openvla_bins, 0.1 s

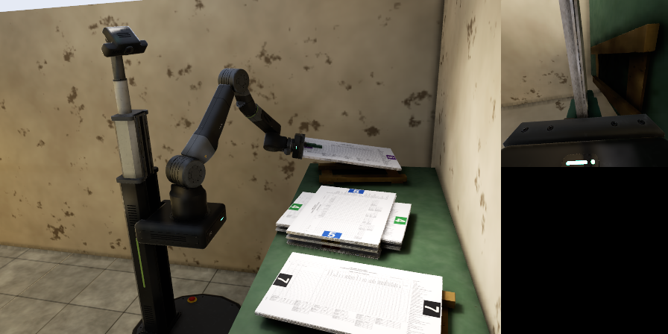R 321 -85 1994, 99 14 -10, -9 93 34, 10. Base. Camera 1562, -6 -94 -33

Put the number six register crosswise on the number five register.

128 128 128 128 128 128 0 128 128 128
